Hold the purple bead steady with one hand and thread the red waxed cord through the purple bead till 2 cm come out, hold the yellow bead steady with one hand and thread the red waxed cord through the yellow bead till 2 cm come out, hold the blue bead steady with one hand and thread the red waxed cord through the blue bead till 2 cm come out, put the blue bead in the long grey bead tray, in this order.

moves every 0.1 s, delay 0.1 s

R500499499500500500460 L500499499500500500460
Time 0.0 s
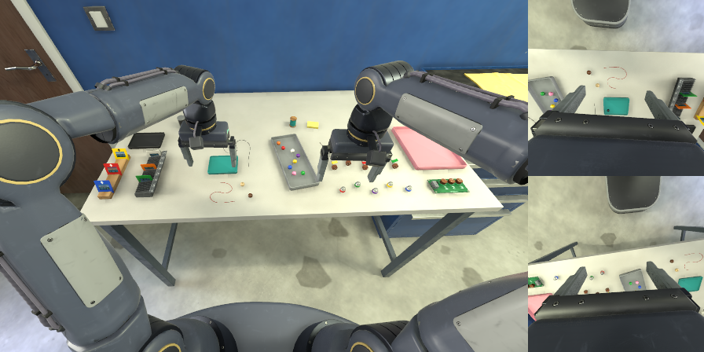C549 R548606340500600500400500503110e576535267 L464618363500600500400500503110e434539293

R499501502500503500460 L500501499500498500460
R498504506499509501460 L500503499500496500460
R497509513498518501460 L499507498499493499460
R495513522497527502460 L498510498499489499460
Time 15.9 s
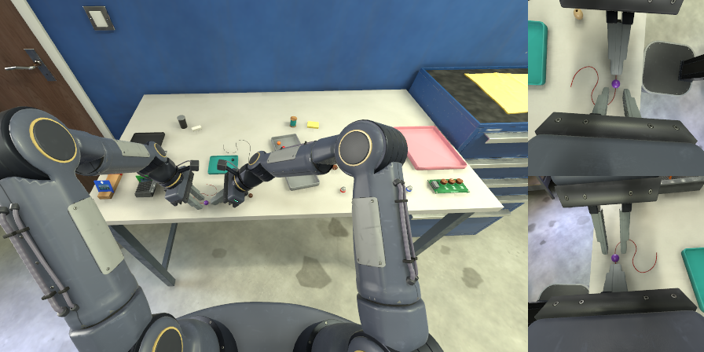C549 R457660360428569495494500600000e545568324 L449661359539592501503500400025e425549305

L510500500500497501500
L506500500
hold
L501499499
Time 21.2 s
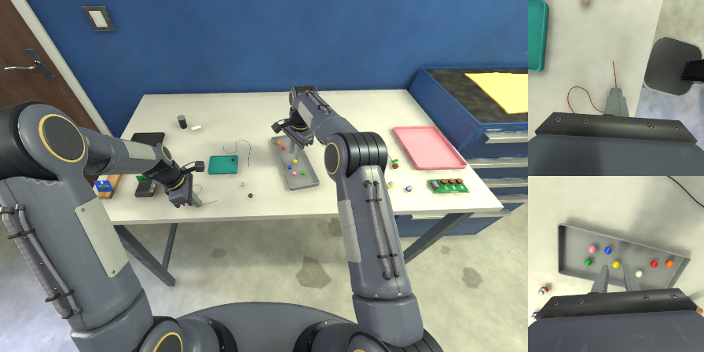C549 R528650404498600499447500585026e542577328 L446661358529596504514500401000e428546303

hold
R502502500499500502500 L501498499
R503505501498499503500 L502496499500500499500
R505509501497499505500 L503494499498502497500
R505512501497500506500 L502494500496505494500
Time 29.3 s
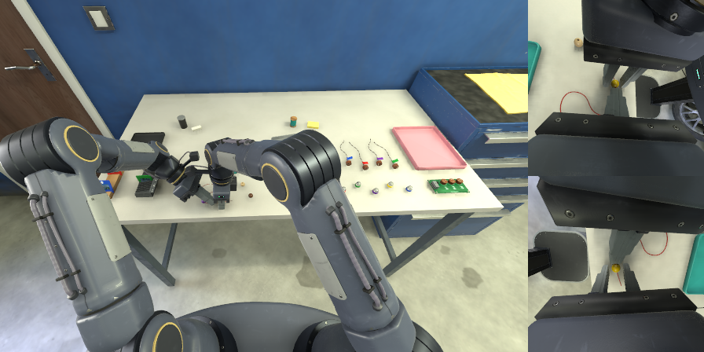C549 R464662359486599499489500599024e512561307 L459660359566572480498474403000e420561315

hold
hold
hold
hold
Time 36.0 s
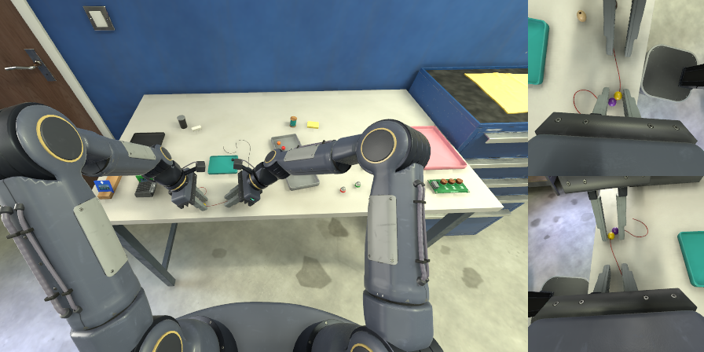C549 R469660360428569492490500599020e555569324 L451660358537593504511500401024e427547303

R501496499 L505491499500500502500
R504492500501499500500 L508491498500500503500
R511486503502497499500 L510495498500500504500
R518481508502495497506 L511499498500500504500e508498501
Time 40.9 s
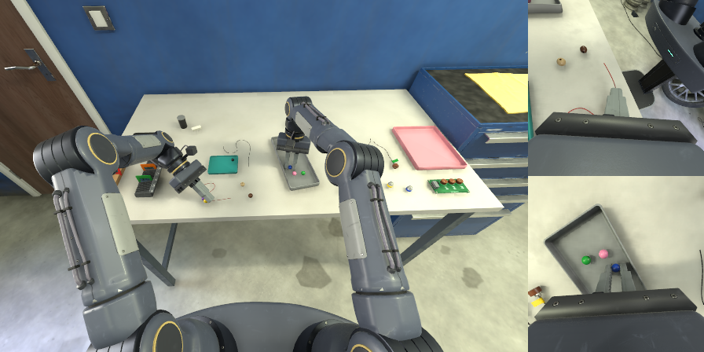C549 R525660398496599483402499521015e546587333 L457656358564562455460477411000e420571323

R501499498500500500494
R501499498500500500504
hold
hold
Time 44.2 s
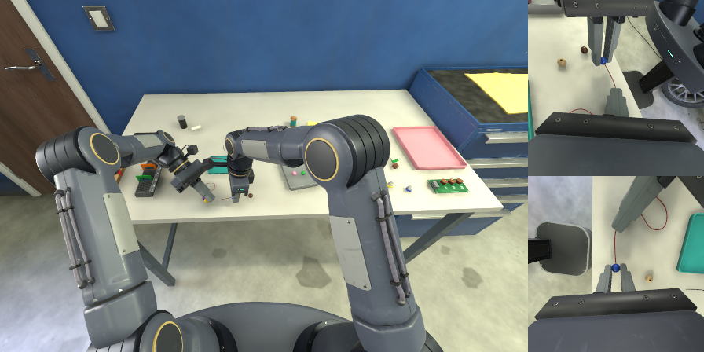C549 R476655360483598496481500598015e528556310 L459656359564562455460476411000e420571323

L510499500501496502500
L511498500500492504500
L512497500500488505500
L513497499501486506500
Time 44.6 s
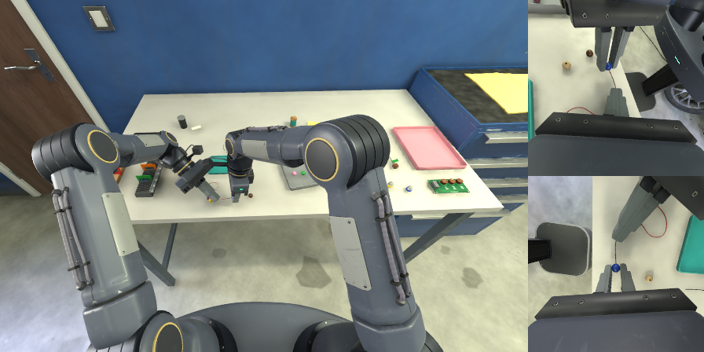C549 R476655360483598496481500598015e528556310 L463655359566565463472475407000e422566321

L513497500501486506500
L513497500500486506500
L512497500500486506500
L511497500501487505500
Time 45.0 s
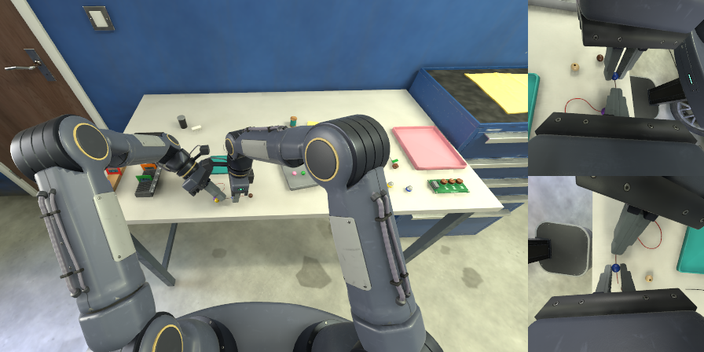C549 R476655360483598496481500598015e528556310 L469654360566572477495474404000e424559315

L509497500501489504500
L506498499500493503500
hold
hold
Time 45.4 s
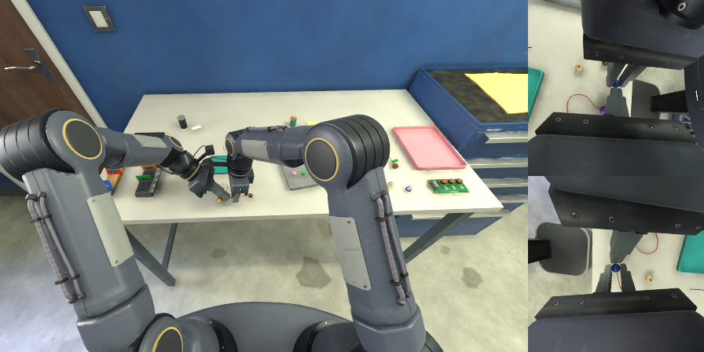C549 R476655360483598496481500598015e528556310 L471654360565575485507475404000e425555313

hold
R501501498 L500501499
R501504497 L500504498
R500507497 L501507497
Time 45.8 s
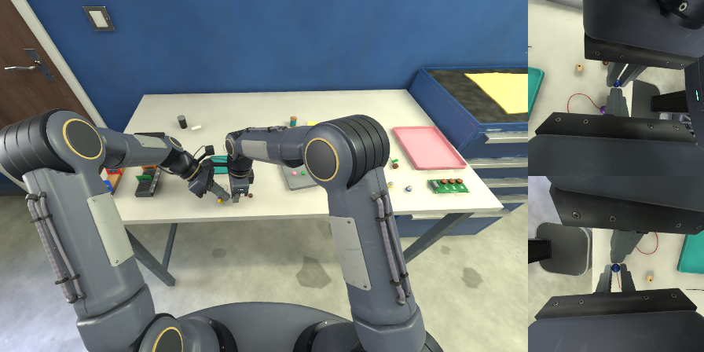C549 R476656360483598496481500598015e527556310 L471655360565575485507475404000e425556313

R500509496 L501509496
R501510496 L500510496
R501509497 L500509496
R500505498 L500505497
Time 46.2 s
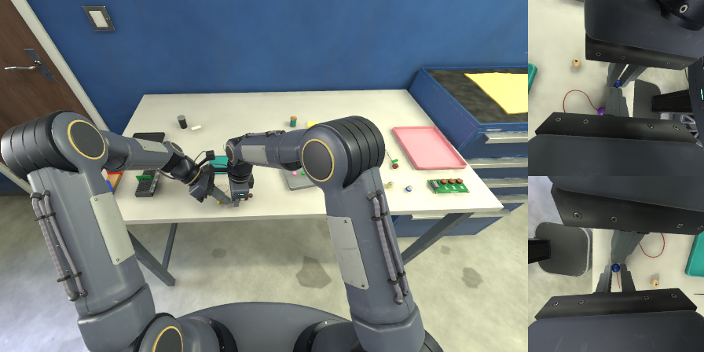C549 R476660359483598496481500598015e527557311 L471659358565574485507474404000e425558314

R500502498501500500510
R501501498501500500509
hold
hold
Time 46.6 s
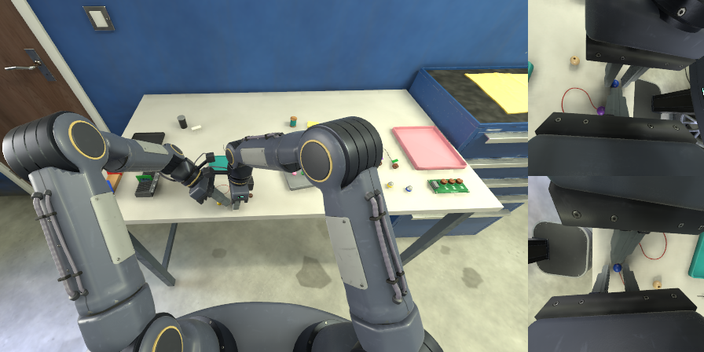C549 R476661359483598497481499598024e526557311 L470660358565574485507475404000e425558315

hold
hold
R501499499499500502500
R502499500498500506500 L501499499501500500500
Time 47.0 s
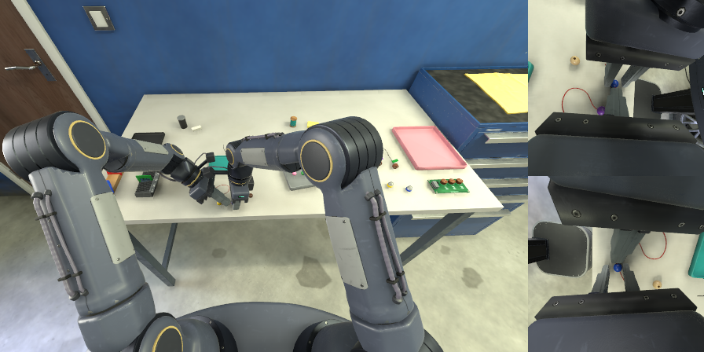C549 R476661359482598497481500598024e527557312 L470660358565574485507475404000e425558315

R503499500498500511500 L501500499503500500500
R504498500497500515500 L501500499504500501500
R505498501497500517500 L501499498507500502500
R505498502497500518500 L501499498511501502500
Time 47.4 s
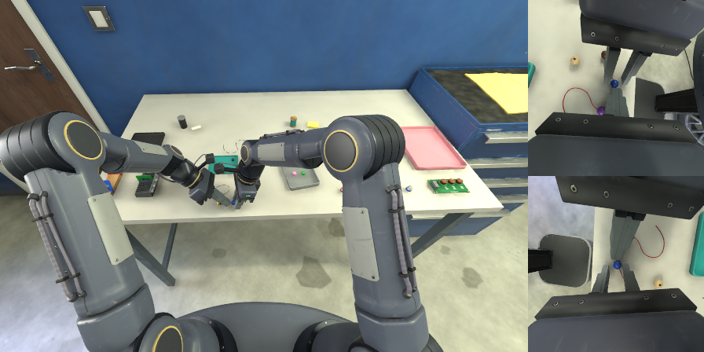C549 R477661359465594493481500598024e536558315 L470660358564576488507479402000e424557314

R505498501496500519500 L501499498512501502500
R505498501496500518500 L501500499511500502500
R505497501496500517500 L501499499509500502500
R505497501496500516500 L500499498506500501500
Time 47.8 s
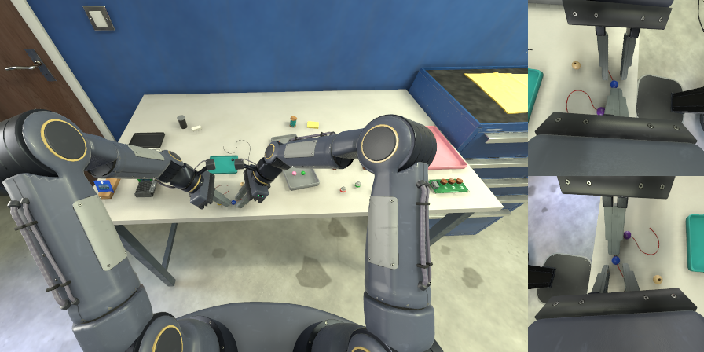C549 R479660360439578488481500598024e557566322 L471660358562579502506498400000e422553308

R503497500498500512500
R502498500499500507500 L500500499501500500500
R501499500499500503500
hold
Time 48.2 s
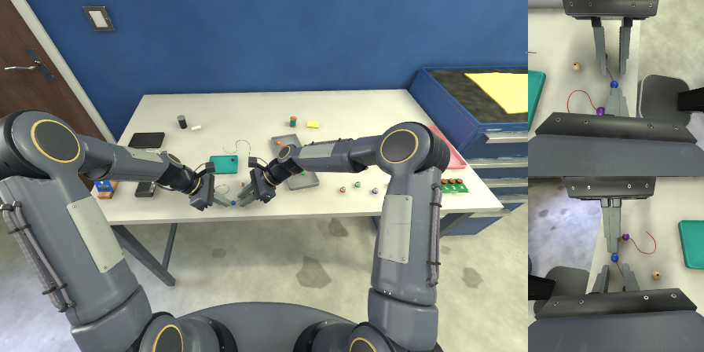C549 R480660360430570486481500598024e564571324 L470660358562579504506500400000e421552308

R500499499
R500499499500500500476 L500499499500500500525
hold
hold
L501499499
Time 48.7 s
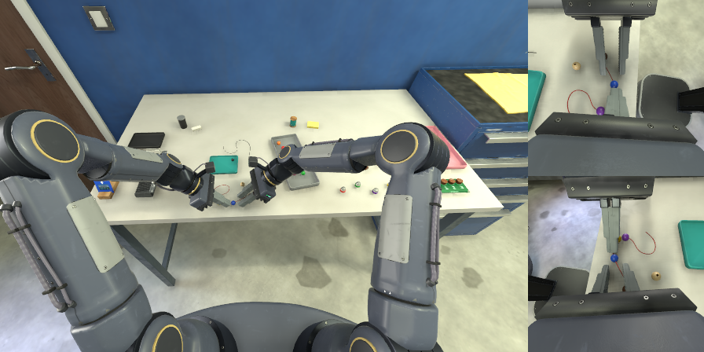C549 R480660361430570486481500598024e564571324 L470660358562579504506500400009e421552307

hold
hold
hold
hold
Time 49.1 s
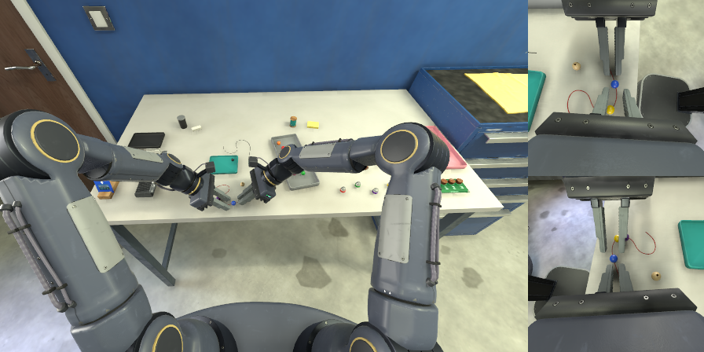C549 R480660361430570486481500598000e564571324 L470660358562579504506500400025e421552307

hold
hold
hold
hold
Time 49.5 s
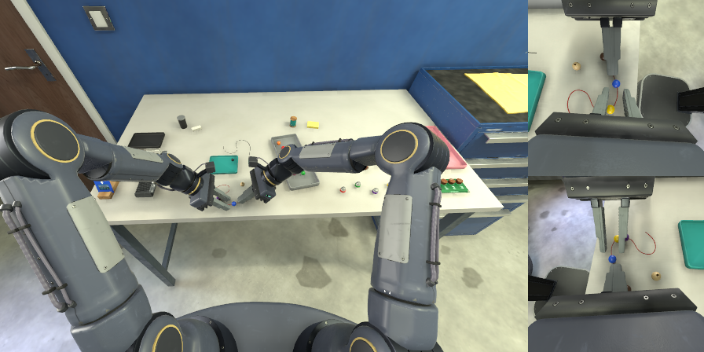C549 R480660361430570486481500598000e564571324 L470660358562579504506500400025e421552307

L500495499
L500491500
L499487505500499502500
L498486511500499504500
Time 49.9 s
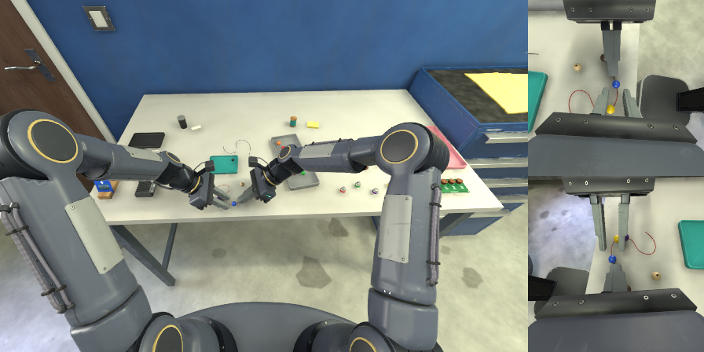C549 R480660361430570486481500598000e564571324 L470658358562579504506500400025e422551306

L496490520500499506500
L495495528499499508500
L494498532499498510500
L493498531499498510500
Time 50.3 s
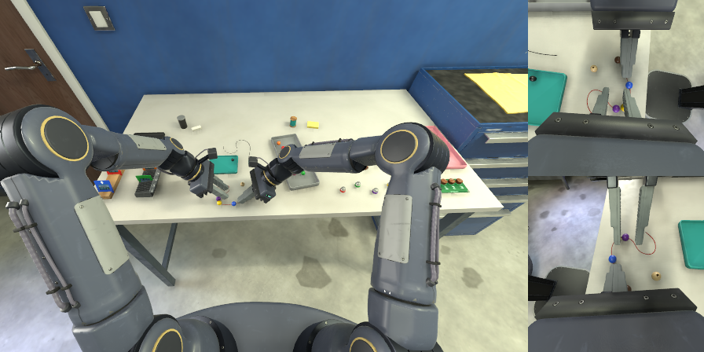C549 R480660361430570486481500598000e564571324 L468654368553585504508500400025e429551309

L494498527499498509500
L496499520500498507500
L498499510
L499499502500500501500
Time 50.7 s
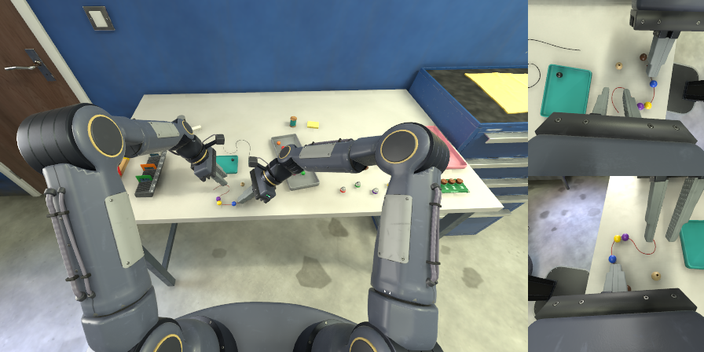C549 R480660360430570486481500598000e564571324 L466653379542590505511500401025e435553313

hold
hold
R501500499501499497513 L501502499500500500489
R500500498502499494500 L501506499500501500500
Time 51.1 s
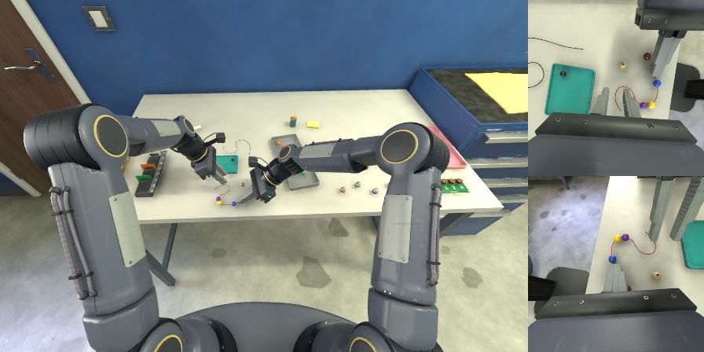C549 R480660360430570486481500598000e563570324 L466654380542591505511500401025e435554314

R500500499503497489500e481488495 L500509499
R501501499504496484500 L500511499501501500500
R500501499505496482500 L501512498
R500500499505496482500 L501510498500501500500
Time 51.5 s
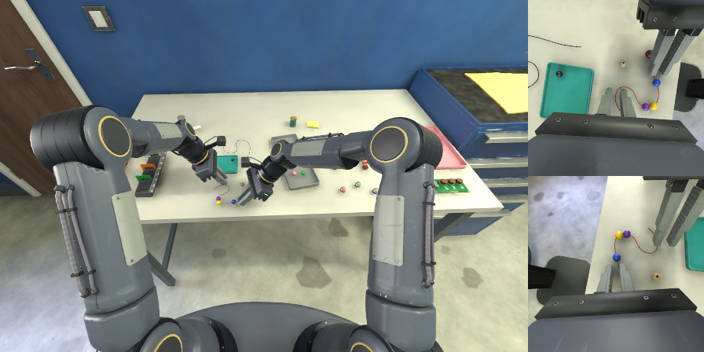C549 R480660360445583487476500597013e552564321 L466658379542591504509500400014e435556316

R501500499505496485500 L501506499
R501501499504497489500 L500504500
R501502499502498494500
L500501499500500500486
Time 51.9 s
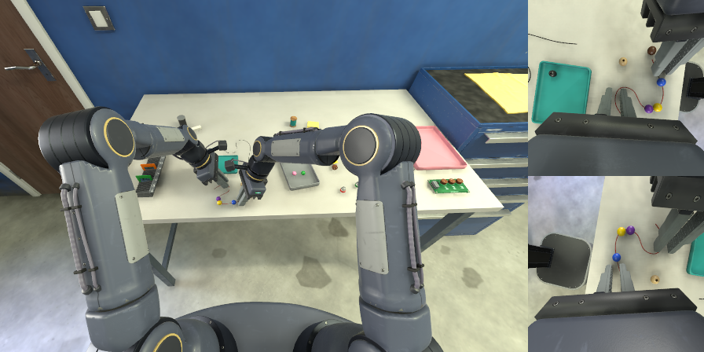C549 R480661360463592490471499596013e542560318 L466661379542591504509500400014e435557317

R501501499
hold
hold
hold
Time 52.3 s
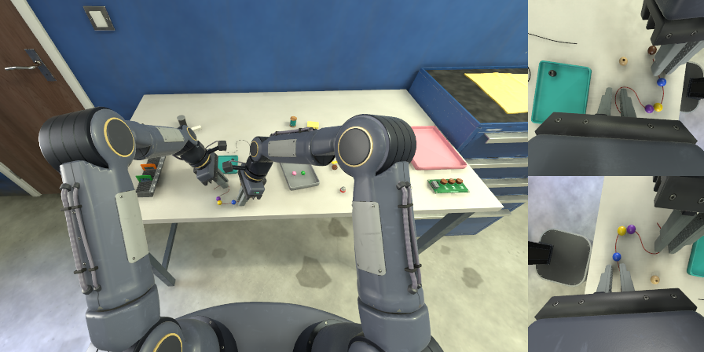C549 R480661360464593490471499596013e542560318 L466661380542590504509500400009e435557318

hold
R501501499500500500487
hold
hold
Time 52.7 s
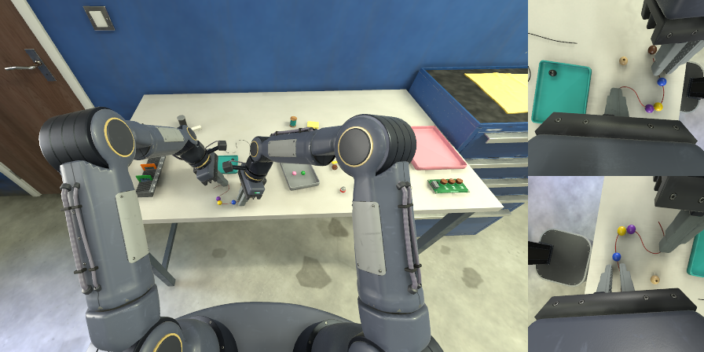C549 R480661361464593490471499596013e542560318 L466661380542591504509500400000e435557318

hold
hold
hold
hold
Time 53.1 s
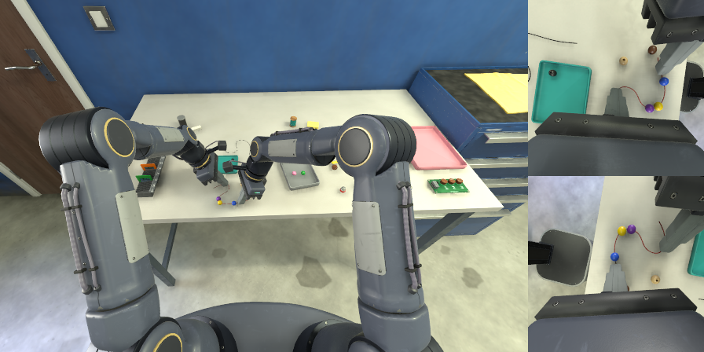C549 R480661360464593489471500596000e542560318 L466661380542591504509500400000e435557318

hold
R500498500 L501499499
R500495499 L500496499
R500490498 L499490498500499500500
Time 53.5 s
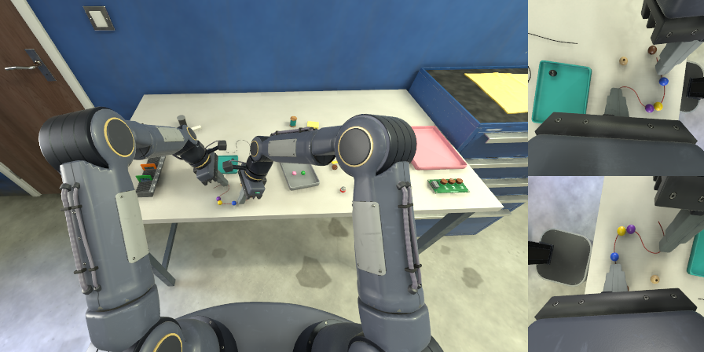C549 R480660360464593490471500596000e542560317 L466660379542591504509500400000e435557317

R500484496500499500500 L497483497500497501500
R500477495500498500500 L494477496500496501500
R500473494500497500500 L492473495500495501500
R500470493500497500500 L489470495500493502500
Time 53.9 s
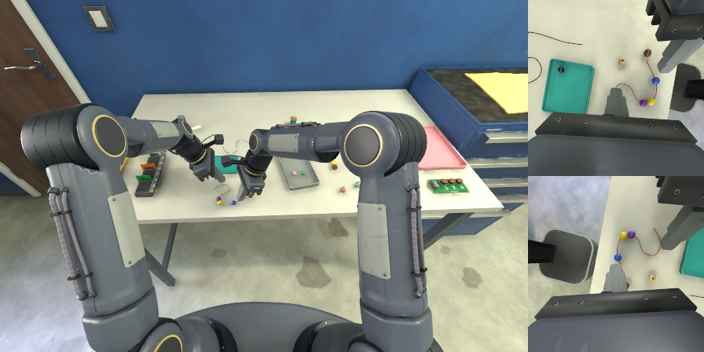C549 R480651359464593489468500595000e543555314 L463651378541591506515500401000e435551311

R500468492500496500500 L489468494500493502500
R500468492500496500500 L488468494500493502500
R500471492499497500500 L488470494499493502500
R500474493499497500500 L490474495499493502500
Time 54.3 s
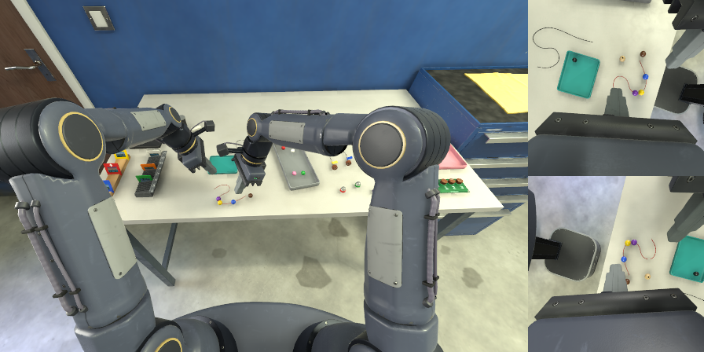C549 R480638356465593486463500593000e545550308 L458638376537592510526500403000e434544302

R500478494500497500500 L492478496500495501500
R501487496 L495487497500497501500
hold
R500499500
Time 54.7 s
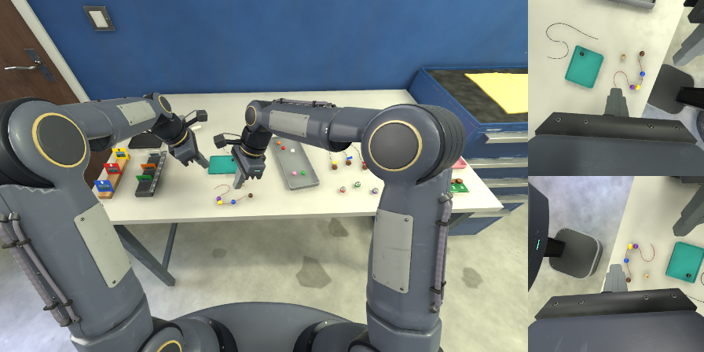C549 R480632354466593485461500592000e546548306 L455632375535593512531500405000e434542298

hold
R500500499500499500516 L500500499500500500522
R501505501501498498500 L501503500500499500500
R501512504502498496500 L502508502500498501500
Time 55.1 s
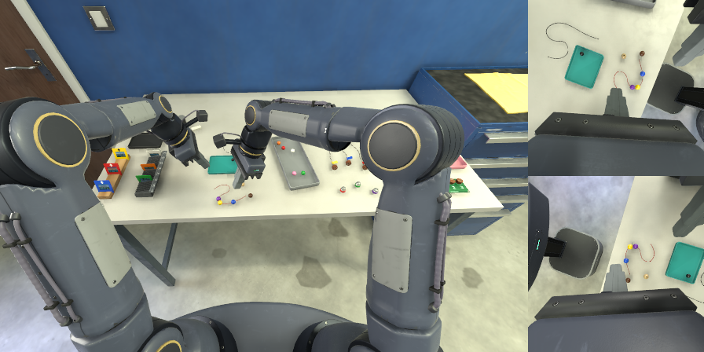C549 R480633355467593485460500591000e545549307 L455633376535593512531500405000e434542299

R500523509504496493500 L502515503499497502500
R500531513506493490500 L502520504498496503500
R500535514507492488500 L502524506498494504500
R500534513506493489500 L503525506499494504500
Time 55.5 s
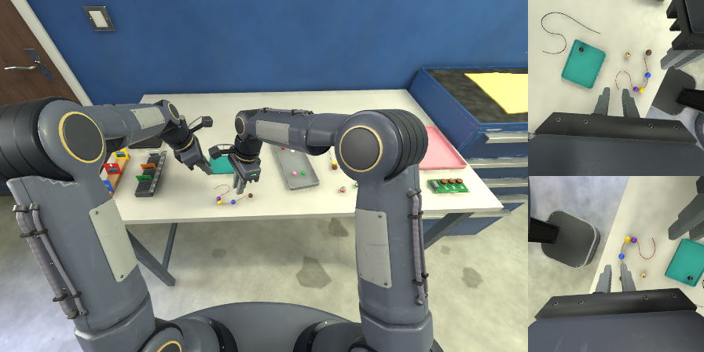C549 R480646360482598490452500587016e536554311 L456641378530595512537499407022e438545304

R500532509505495492500e481518512 L504525505499494504500
R501529506504497494500 L503523505499495504500
R501522503502498497500 L502518504499496503500
R500516500 L502512503499497502500
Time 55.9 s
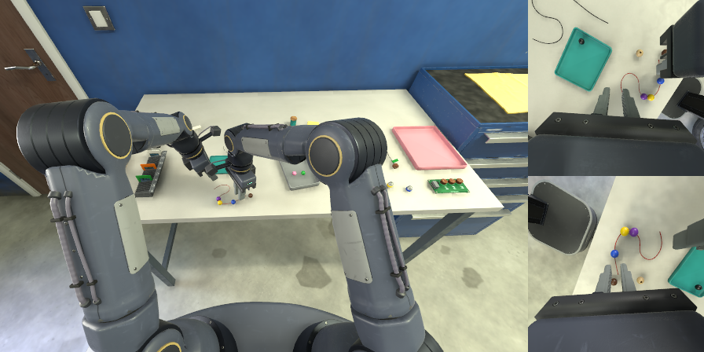C549 R479658363491599494446501584016e529561315 L457652380524596512544500410022e442549310

R501510499 L502505501
R501506499
R501503499 L500499499
hold
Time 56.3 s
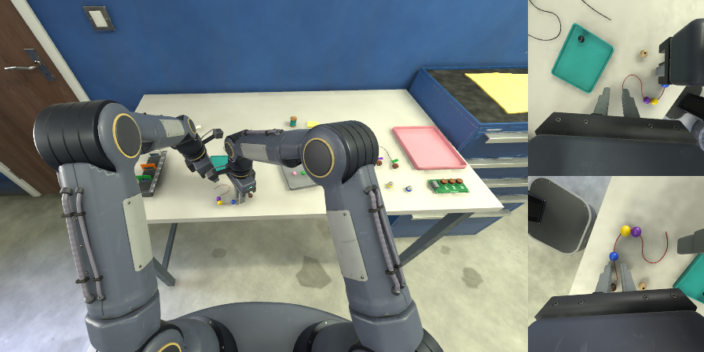C549 R479662364491599494446500584016e528562316 L457653381524596512545500411022e443550311

hold
R501500499500500500484
hold
hold
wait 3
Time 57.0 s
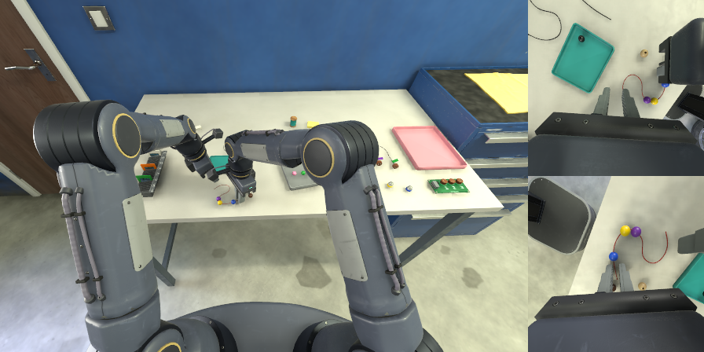C549 R480662364491599494446500584000e528562316 L457653381524596512545500411022e443550311

hold
hold
hold
hold
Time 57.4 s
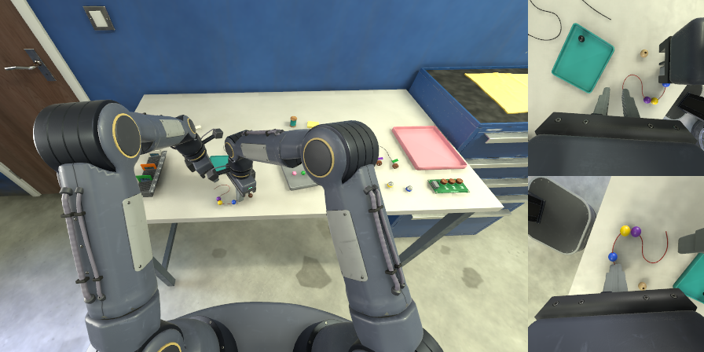C549 R480662364491599494446500584000e528562316 L457653381524596512545500411022e443550311

hold
R500498499500500501500
R500496499500500503500 L501499499500499501492
R501491499500500506500 L502501498499499502500
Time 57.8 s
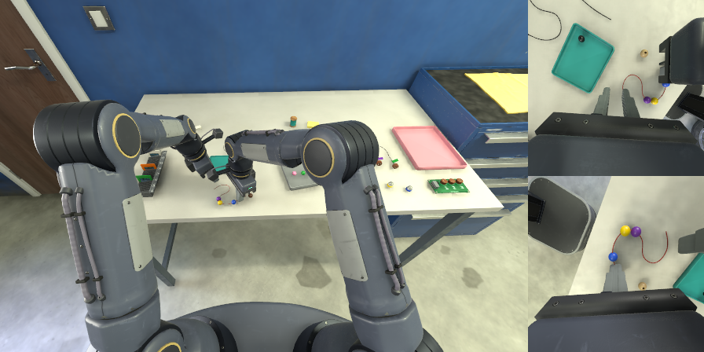C549 R479661364490599494446500584000e530562316 L457653381523597512546500411022e443549311

R502488498499500510500 L504504497499500503500
R502488498499500513500 L506507496497500506500
R501489498499500513500 L508510495496500508500
R501492499499500509500 L508511495496500508500
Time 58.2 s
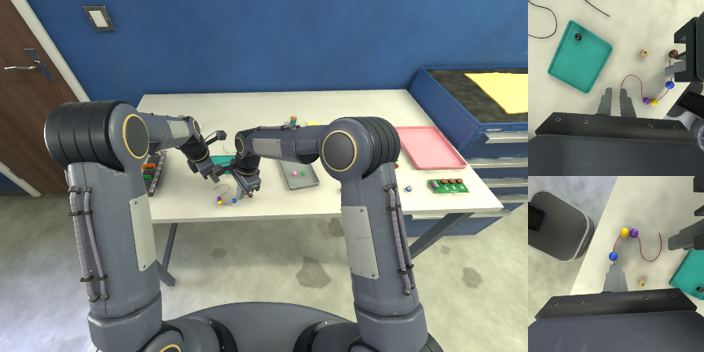C549 R480657363475597493447492584000e540559316 L459656380517598508546500411014e449551313

R501495499499500505500 L506511495497499506500
L503510497498499504500
L501508498
L501505499
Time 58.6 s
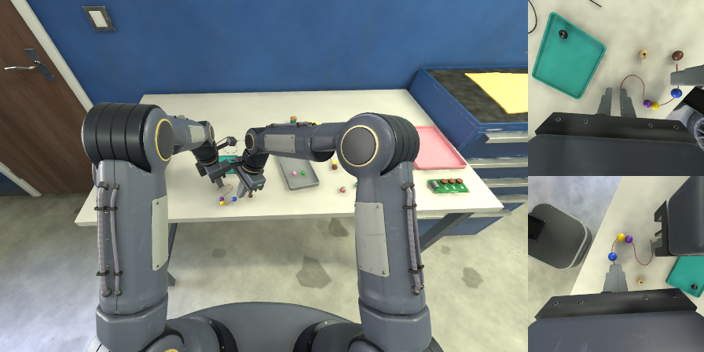C549 R480655363469595492448490584000e542559317 L461661379509600505547500412014e454553315

L501502499
L501501499
hold
L500501499
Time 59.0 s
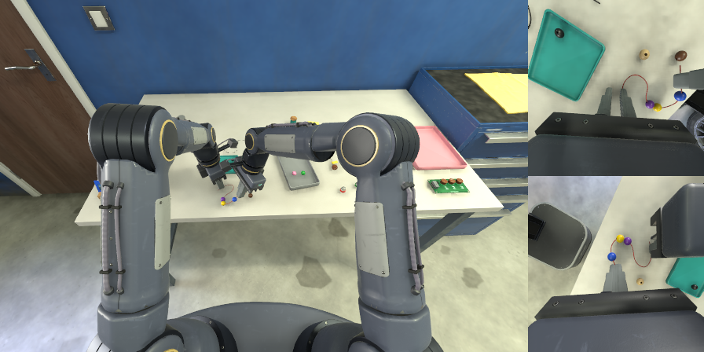C549 R480655363469595492448490584000e542559317 L461662379509600505547500412014e454553315

hold
hold
L500501499500500500486
hold
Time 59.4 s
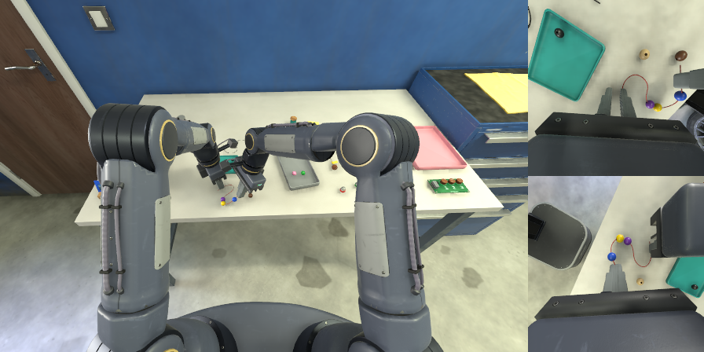C549 R480655363469595492447490584000e542559317 L461662379509599504547500412014e454553315

hold
hold
hold
hold
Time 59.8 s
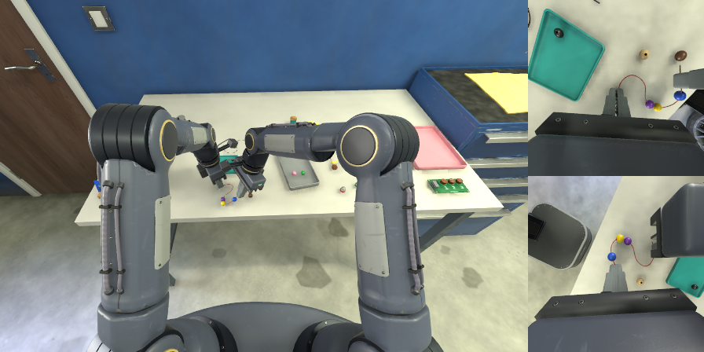C549 R480655363469595492447490584000e542559317 L461662379509599504547500412000e454553315

hold
hold
hold
hold
